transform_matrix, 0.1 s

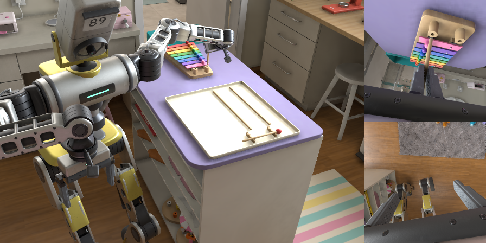R 363 -176 1018, 0 0 -100, 0 -100 0, 110. L -220 768 915, -75 21 -63, -27 -96 0, 7. Base. Camera 1034 -448 1719, -62 53 -58, 63 77 2
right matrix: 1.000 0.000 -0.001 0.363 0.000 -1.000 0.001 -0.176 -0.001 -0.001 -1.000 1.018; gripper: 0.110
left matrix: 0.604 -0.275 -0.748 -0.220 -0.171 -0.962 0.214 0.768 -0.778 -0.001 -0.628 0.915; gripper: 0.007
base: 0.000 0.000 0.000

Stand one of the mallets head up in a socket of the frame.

right matrix: 1.000 0.000 0.000 0.363 0.000 -1.000 0.000 -0.176 0.000 0.000 -1.000 1.018
left matrix: 0.610 -0.274 -0.743 -0.221 -0.172 -0.962 0.213 0.768 -0.773 -0.002 -0.634 0.907; gripper: 0.000
